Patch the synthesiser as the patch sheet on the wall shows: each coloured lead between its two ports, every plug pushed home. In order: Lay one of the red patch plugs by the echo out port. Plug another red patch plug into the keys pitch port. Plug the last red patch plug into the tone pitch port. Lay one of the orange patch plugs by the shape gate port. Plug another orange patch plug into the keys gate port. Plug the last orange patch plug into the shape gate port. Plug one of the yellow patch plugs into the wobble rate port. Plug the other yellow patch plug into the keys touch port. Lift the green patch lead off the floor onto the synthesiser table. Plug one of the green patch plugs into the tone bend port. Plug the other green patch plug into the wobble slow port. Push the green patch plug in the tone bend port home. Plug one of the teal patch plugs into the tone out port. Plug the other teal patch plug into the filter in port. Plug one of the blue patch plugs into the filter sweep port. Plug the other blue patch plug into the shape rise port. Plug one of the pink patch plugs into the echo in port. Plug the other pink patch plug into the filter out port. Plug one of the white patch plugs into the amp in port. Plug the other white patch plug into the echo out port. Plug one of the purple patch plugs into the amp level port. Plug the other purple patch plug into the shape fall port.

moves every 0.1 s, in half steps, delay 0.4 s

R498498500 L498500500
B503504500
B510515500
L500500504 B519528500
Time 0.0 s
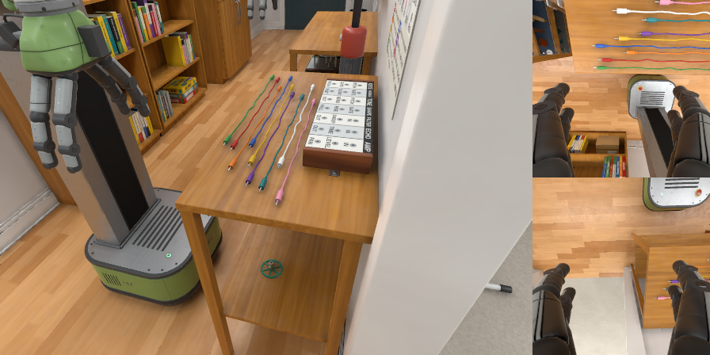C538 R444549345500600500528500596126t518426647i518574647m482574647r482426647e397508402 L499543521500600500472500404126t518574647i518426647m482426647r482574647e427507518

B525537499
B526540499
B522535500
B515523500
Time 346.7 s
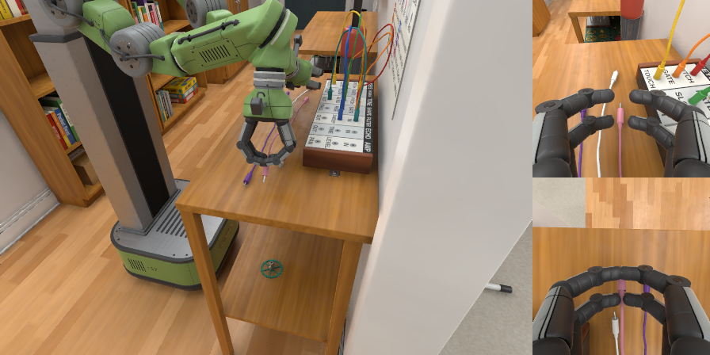C538 R499589377492594467403500523000t519495631i518504631m482509631r482492631e433543425 L530586481537553576590499456016t518516630i518484631m482484631r482516631e459536493

L501532506500498500500
L501540506500498502500
L501542506
L500538504
L498530502
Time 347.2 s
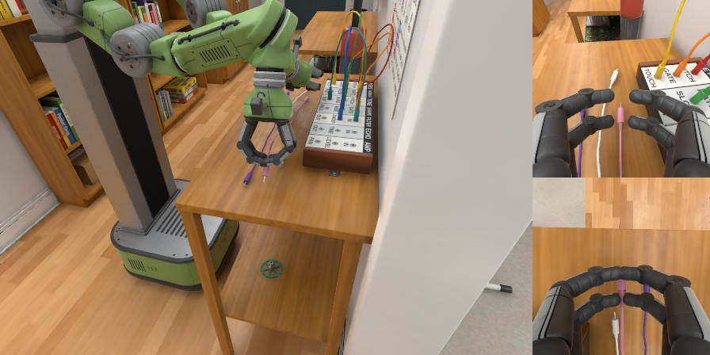C538 R499589377492594467403500523000t519495631i518504631m482509631r482492631e433543425 L530587482537553576590499456016t518516630i518484631m482484631r482516631e459536493

L500520502
L500514502
L500508502
hold
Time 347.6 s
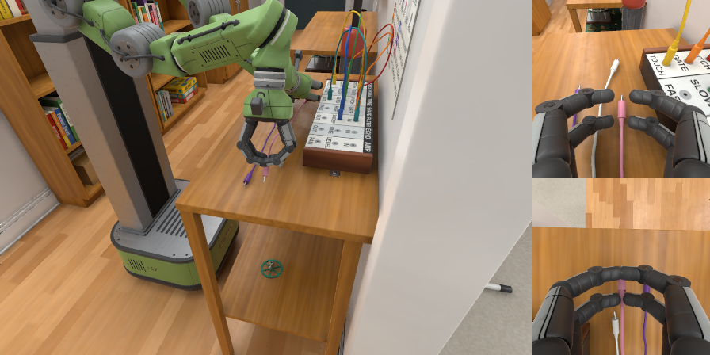C538 R499589377492594467403500522000t519495631i518504631m482509631r482492631e433543425 L530596482536553577590500457016t518516630i518484631m482484631r482516631e461536490

hold
hold
hold
Lt500495500i500505500m500505500r500495500
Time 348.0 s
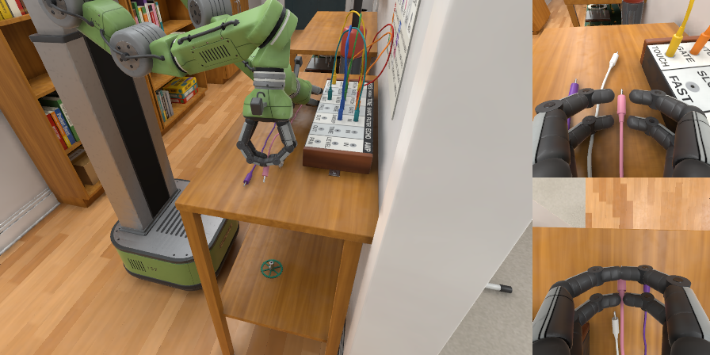C538 R499589377492594467403500522000t519495631i518504631m482509631r482492631e433543425 L530600482537553577590500457016t518516630i518484631m482484631r482515630e462536489

hold
Li500505500
Lt500496500i500505500m500506499r500495500
Li500505500m500506499r500495500
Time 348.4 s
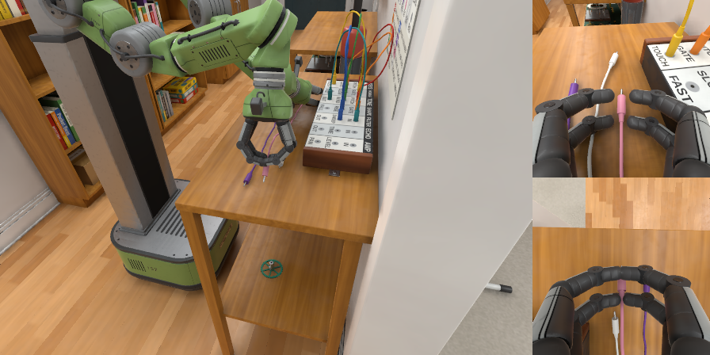C538 R499589377492594467403500522000t519495631i518504631m482509631r482492631e433543425 L530600482537553576590500457015t518516630i518484631m482484631r482515630e462536489

Lt500497500i500505500r500495500
Lt500496500i500505500m500505500r500495500
Lt500496500i500505500m500501500r500500499
Lt500496500i500506500r500501500
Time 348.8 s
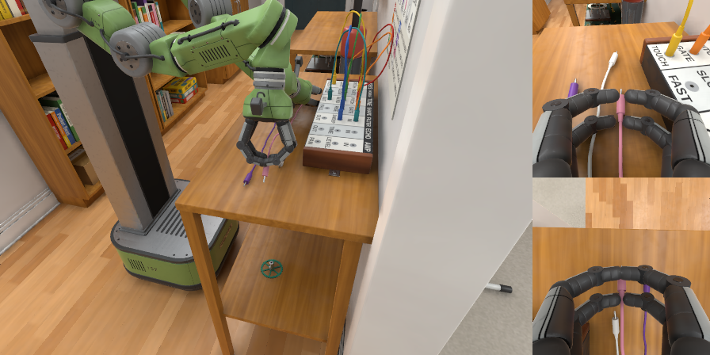C538 R499589377492594467403500523000t519495631i518504631m482509631r482492631e433543425 L530600482536553577590500457003t518510631i518491631m482487631r482509631e463536489

Lt500495499i500506499
Lt500494499
hold
Lt500496497i500507495m500504498r500496498
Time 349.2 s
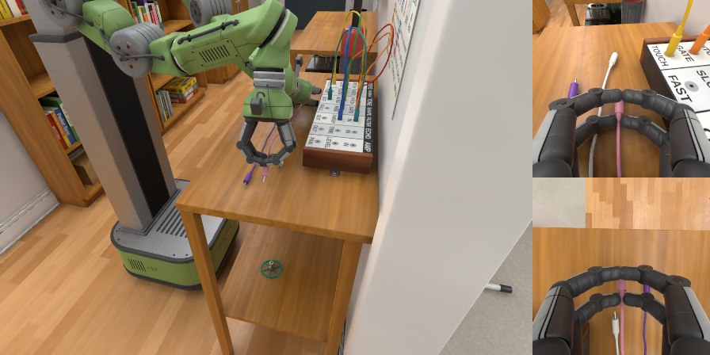C538 R499589377492594467403500523000t519495631i518504631m482509631r482492631e433543425 L530600482536553577590500457000t518507631i518494632m482488631r482507631e463535489

Lt500490492i500517488m500514492r500487492
Lt500484486i500526478m500523484r500478484
Lt500480482i500531471m500529478r500473477
L498496504i500531472
R500498504500502500500 L498490504
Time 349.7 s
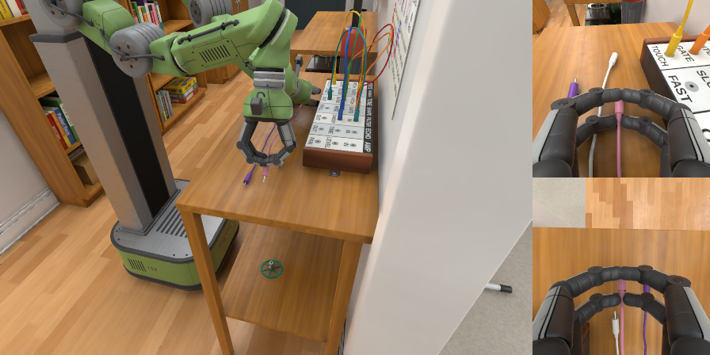C538 R499589377492594467403500523000t519495631i518504631m482509631r482492631e433543425 L530600482536553577590500457000t518506633i518494634m482488631r482507631e463536489

R499496508502506500500 L499484506496496500500
R499494510502508498500 L499478508490494501500
R499494510502508498500 L499478510484492504500e495510525
R499496512502508500500 L499480510478490504500
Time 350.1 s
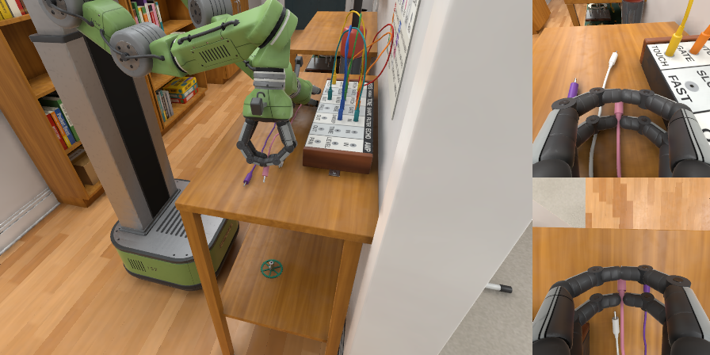C538 R499589377492594467403500523000t519495631i518504631m482509631r482492631e433543425 L530599482536553577590500457000t518505631i518496632m482488631r482506630e463536489

R501496512504508500500 L499482512476488505500i500530473
R501496512504510500500 L502484514475486507500
R499496510502510498500 L501486512475486507500
R499496512502508498500 L501484512475486507500
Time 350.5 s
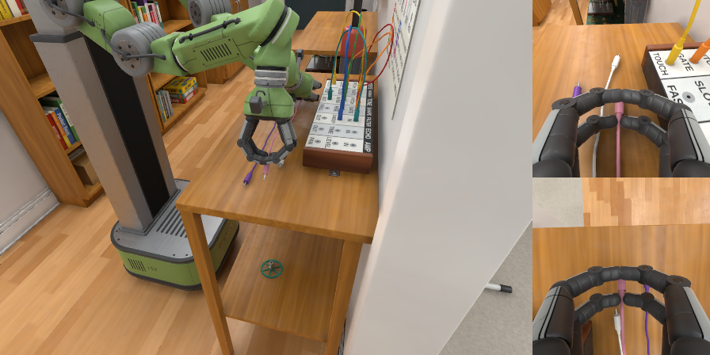C538 R500588379491594468404500527000t519495631i518504631m482509631r482492631e434543425 L530596483533559574592499461000t518505631i518496632m482488631r482506631e461537493

R499496512502508500500 L500484514475486507500
R499496510502510500500 L499484512475488507500
R499496510504510500500 L499486512475488507500
R499496512504508500500 L501486512475486507500
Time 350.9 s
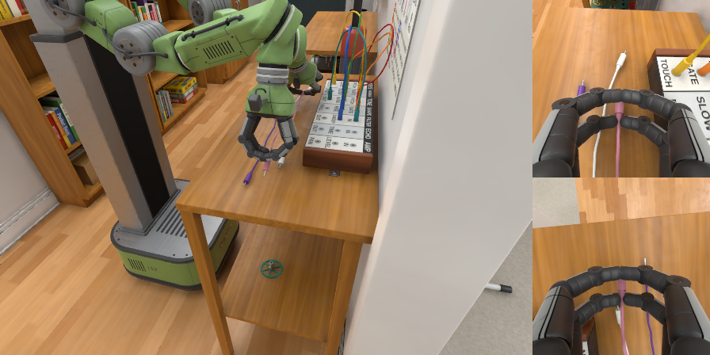C538 R500588381490595471406500534000t519495631i518504631m482509631r482492631e435542425 L530593485523573564595496470000t518505631i518496632m482489631r482506631e461537499

R499496512502508498500 L501486512475486507500t500481484
R501496510502510498500 L499486512475486507500
R499494512504512498500 L497486512474486505500
R500492516506514495500 L499484510474484505500
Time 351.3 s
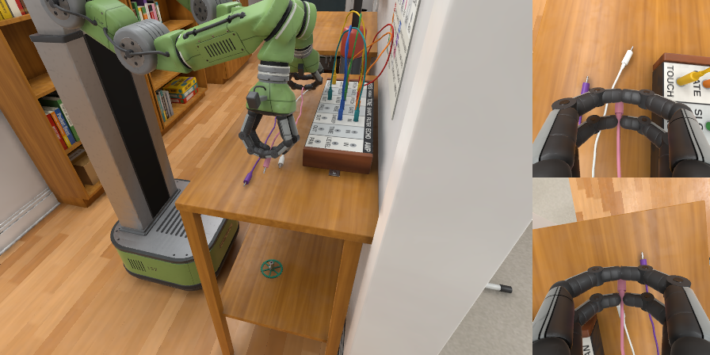C538 R500587383488596474409500540000t519495631i518504631m482509631r482492631e436542425 L530590487514585550598496479000t518505631i518496632m482489631r482506631e462536505

R500490520507518493500 L499486508476480503500
R503488526511524491500 L497486506478476500500
R503486530513530487500 L494486505479472496500
R501484532514532484500 L494486505479470496500
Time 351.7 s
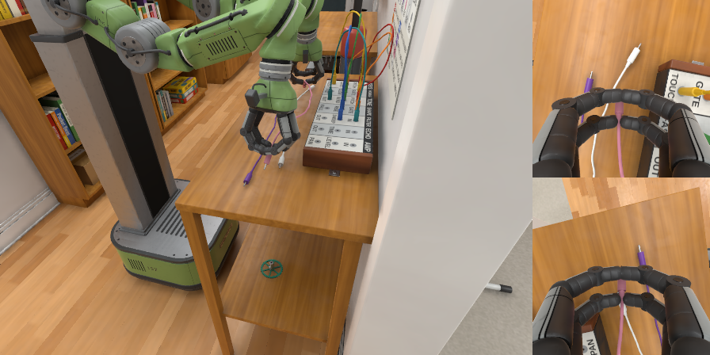C538 R500587386488596477412500547000t519495631i518504631m482509631r482492631e436541425 L530588489505594534600498490000t518505631i518496632m482489631r482506631e462535510

R502484534514530484500 L494486505481468496500
R504484534515530486500 L494484505481468494500
R504486534515532486500 L494484503481468494500
R504486534514532484500 L494484503479470494500
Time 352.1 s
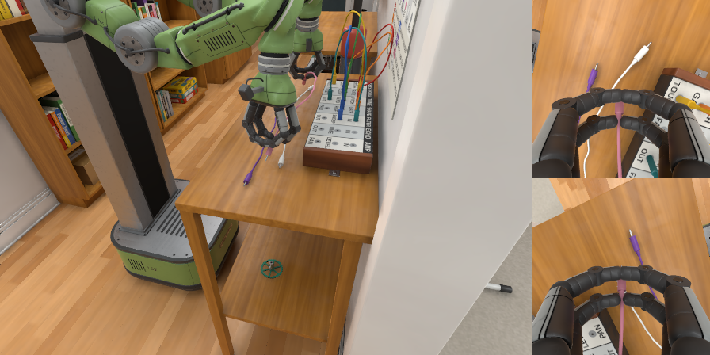C538 R501585391492599485422503562000t519495631i518504631m482509631r482492631e436541425 L530585489501598518600497508000t518505631i518496632m482489631r482506631e461533515

R504486534512532485500 L496486502479470494500
R506484534513530487500 L496486500481470494500
R509488531511528487500 L498488498481472494500
R513490525508526485500 L502490496481472492500
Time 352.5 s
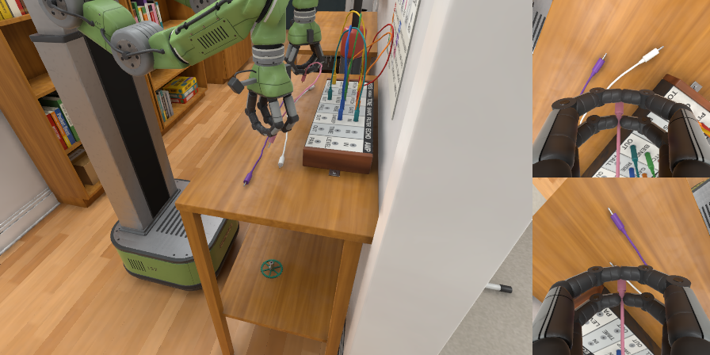C538 R503581398501600497439503579000t519495631i518504631m482509631r482492631e433543426 L529582490503600503595496532000t518505631i518496632m482489631r482506631e458533519

R515492523504524485500 L504492496481474488500
R516494520502524486500 L507492493480476484500
R518494518502522486500 L509494493482478484500
R518494518500522484500 L509494491482480484500
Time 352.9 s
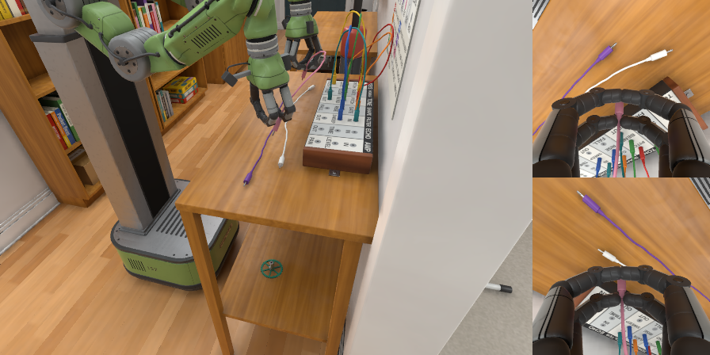C538 R505579406512599504459501591000t519495631i518504631m482509631r482492631e430547427 L529579489508599490585499553000t518505631i518496632m482489631r482506631e453534523

R518496518500522484500 L509494491482478484500r500476479
R518496518500522486500 L509494491482478484500i500530474m500526479r500476480
R518494518500522486500 L509494491480478484500t500483487i500527478m500523483r500479484
R518494518500522486500 L511494489480478484500t500485489i500524482m500519486r500482487
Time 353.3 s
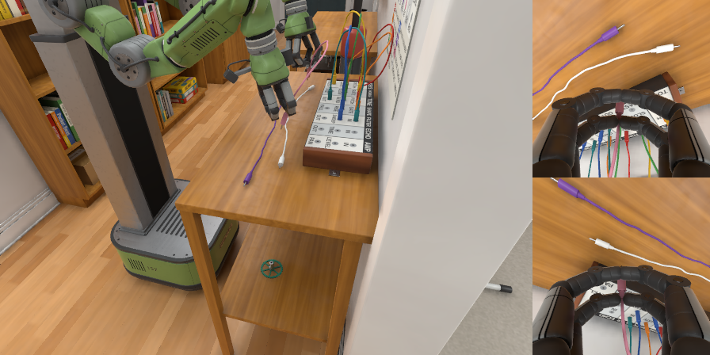C538 R509577410523597503476503597000t519495631i518504631m482509631r482492631e428550429 L531577487521595479574499568000t518505631i518496632m482491630r482504629e447537526

R518494520502522486500 L511494491482478484500t500488491i500521485m500516489r500485489
R520496518500522486500 L511494491482478482500t500490493i500517489m500512492r500489492
R520496518500522484500 L511494489482478482500t500493495i500514492m500508495r500493495
R520494518500522484500 L511492489482478482500t500495497i500509495m500504497r500496498
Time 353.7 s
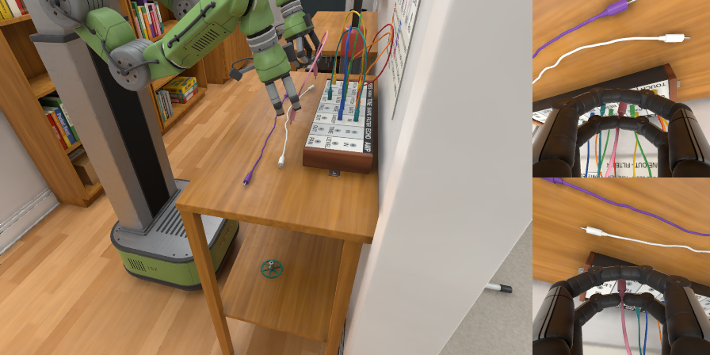C538 R514577414534594498493504600000t519495631i518504631m482509631r482492631e426553431 L534576485536589470561502579000t518505631i518496632m482491630r482504629e441541528

R520494516500522486500 L511492491482478484500m500505497
R524494516501520488500 L509494491482480484500t500494496i500511494r500496497
R531498509501516488500 L509494491484482486500t500493496i500512493m500505497r500495497
R540502500501510492500 L509494491487484487500t500492495i500512492m500506496r500494496
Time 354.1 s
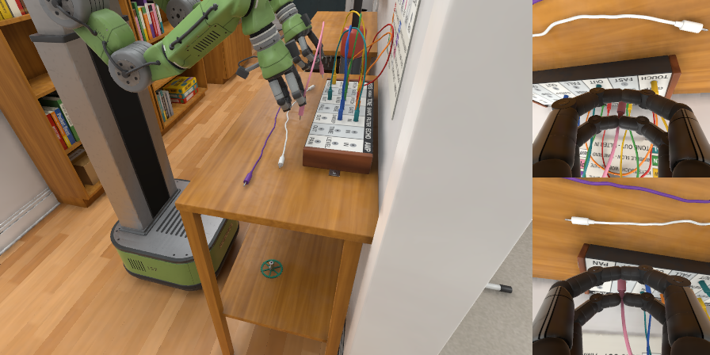C538 R519576418543590493510503599000t519495631i518504631m482509631r482492631e424555434 L537575482551579466548506588000t518505631i518496632m482491631r482504630e435544530

R549502493500506496500 L505496493491490491500i500513492m500507496r500493496
R557504486 L500498498496496496500t500491494i500514491m500508495r500493495
R561504483500500498500 Li500515490r500492495
R560504481 Lm500509494r500491494
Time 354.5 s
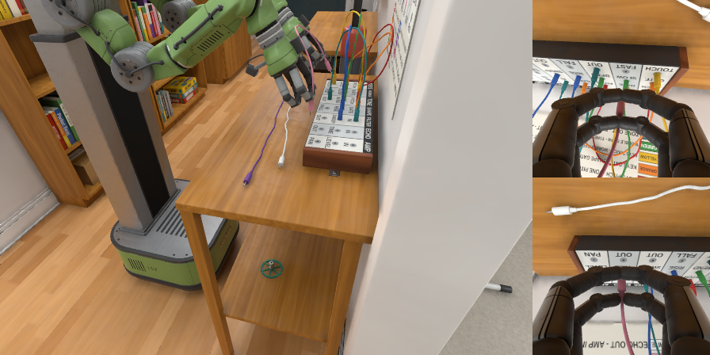C538 R525575420550586486525501597000t519495631i518504631m482509631r482492631e425555436 L540573480565568466535513593000t518506632i518495633m482491630r482504630e430546532

R555506484 L498500500t500490493i500516489m500510494
R545510485 Li500517488m500511493r500490493
R533512488 Lt500489493i500518488r500489493
R519514492 Lt500489492i500518487m500512492r500488492
